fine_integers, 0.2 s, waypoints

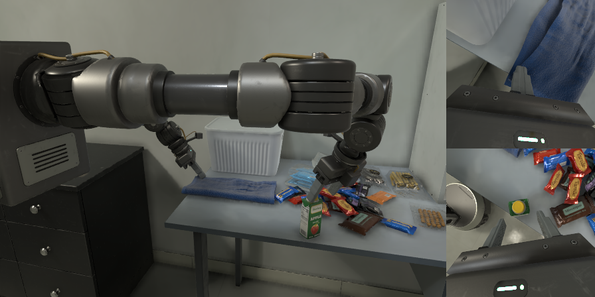R 427 -631 847, 26 37 -89, 81 -59 0, 65. L 654 -159 730, 26 -49 -83, -88 -47 0, 0. Camera -309 -697 1197, 86 40 -31, 41 -91 -2
42686,-63087,84675,-25543,-12993,-6078,6543,65442,-15910,73017,23537,-14124,7198,0

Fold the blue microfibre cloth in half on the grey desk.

42681,-63042,84712,-25545,-12995,-6076,6543,65517,-14725,72895,23818,-13735,7247,42
